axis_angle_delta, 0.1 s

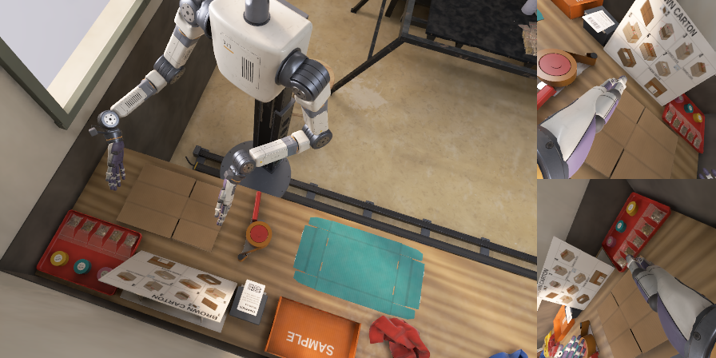R 583 -182 996, 2 97 -24, 77 -17 -61, 30, tips 56 104 74, 27 143 97, 5 153 101, -18 145 98, -39 121 88. L 474 112 978, 61 -64 -46, -43 -76 49, 30, tips 55 -104 74, 27 -143 97, 5 -153 102, -17 -142 101, -40 -123 85. Base. Camera 705 499 2241, -33 -19 -92, -62 79 6

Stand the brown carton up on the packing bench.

right position: 0.0 -0.4 -1.9; rotation: -0.86 -0.51 0.05 0.1; gripper: 3.0; thumb: 0.0 0.0 0.0; middle: 0.0 0.0 0.1; little: 0.0 0.1 -0.3
left position: -0.1 0.1 -2.0; gripper: 2.9; thumb: 0.1 0.0 0.0; index: 0.0 0.0 0.0; middle: 0.0 0.0 0.0; ring: 0.0 -0.3 -0.4; little: 0.0 0.0 0.1
base: 0.0 0.0 0.0
